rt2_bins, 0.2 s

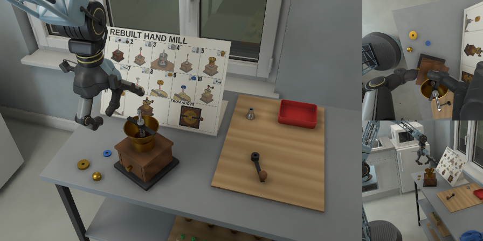R 665 90 188, 1 0 -100, 99 -16 1, 20, tips 0 -24 158, 30 125 157, 0 20 160, -30 125 156. Base. Camera 107 -351 769, 70 28 -66, 35 -94 -3

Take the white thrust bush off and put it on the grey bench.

0 137 103 150 129 129 112 223 128 130 128 128 128 128 128 128 128 128 128 128 128 128 128
